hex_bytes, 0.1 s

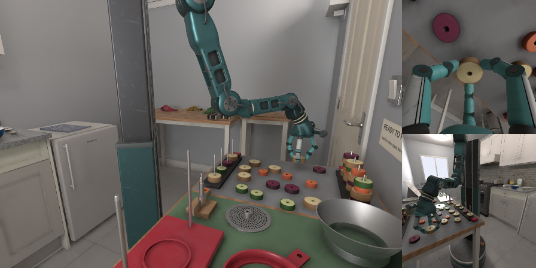R 411 321 849, 0 100 0, -100 0 4, 43, tips 0 -28 152, 26 15 152, -27 15 152. Base. Camera 1231, 0 25 97, 100 2 0

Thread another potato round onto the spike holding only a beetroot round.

80F90776B802801839CF8800800800800800800800800800800800800
